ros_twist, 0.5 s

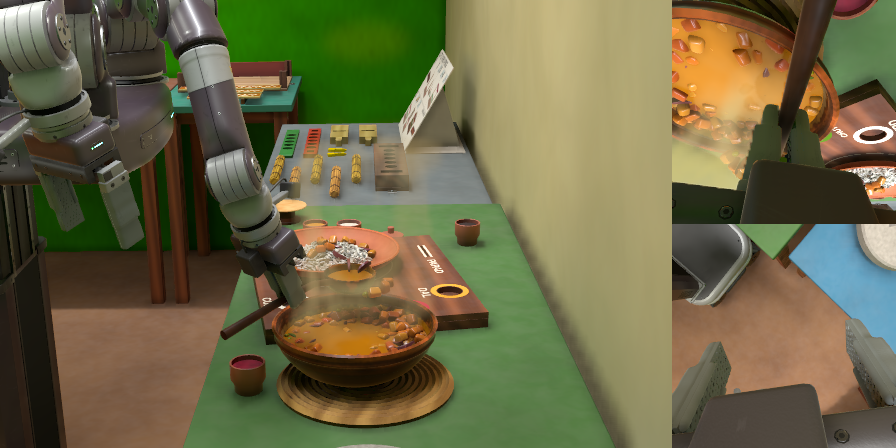R 168 -481 355, 16 22 -96, 79 -61 -1, 94. L 355 -168 144, 30 32 -90, -73 69 0, 10. Base. Camera 465 -1530 685, -3 95 -30, 100 2 -2

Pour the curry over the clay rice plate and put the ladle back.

right_twist: {linear: {x: 0.000, y: 0.000, z: 0.000}, angular: {x: 0.00, y: 0.00, z: 0.00}}
right_gripper: {position: 0.094}
left_twist: {linear: {x: 0.040, y: 0.164, z: 0.000}, angular: {x: 0.00, y: 0.00, z: 0.60}}
left_gripper: {position: 0.000}
cmd_vel: {linear: {x: 0.000, y: 0.000}, angular: {z: 0.000}}
